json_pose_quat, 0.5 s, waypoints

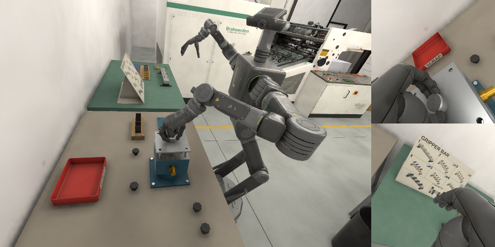R 331 -384 366, 0 0 -100, 100 0 0, 96, tips 15 -12 123, 21 106 124, 4 106 125, -13 107 122, -28 104 102. L 383 378 202, 0 0 -100, -98 -22 0, 27, tips 15 -25 124, 24 -67 125, 5 -67 125, -10 -42 56, -22 -41 51. Base. Camera 373 945 641, -5 -84 -54, -99 -2 13
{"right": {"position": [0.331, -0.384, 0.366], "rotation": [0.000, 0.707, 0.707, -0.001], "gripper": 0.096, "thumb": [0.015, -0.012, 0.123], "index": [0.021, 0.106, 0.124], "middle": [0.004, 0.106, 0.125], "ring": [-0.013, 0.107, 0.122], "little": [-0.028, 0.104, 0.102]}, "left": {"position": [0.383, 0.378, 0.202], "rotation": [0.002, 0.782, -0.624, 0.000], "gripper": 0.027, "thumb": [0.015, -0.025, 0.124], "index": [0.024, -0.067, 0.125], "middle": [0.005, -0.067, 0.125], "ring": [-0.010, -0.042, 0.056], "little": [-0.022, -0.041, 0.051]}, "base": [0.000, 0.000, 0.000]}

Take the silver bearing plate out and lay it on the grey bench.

{"left": {"position": [0.386, 0.298, 0.232], "rotation": [0.001, 0.782, -0.624, -0.001], "gripper": 0.012, "thumb": [0.016, -0.043, 0.119], "index": [0.022, -0.057, 0.123], "middle": [0.006, -0.059, 0.122], "ring": [-0.010, -0.042, 0.057], "little": [-0.021, -0.040, 0.051]}}
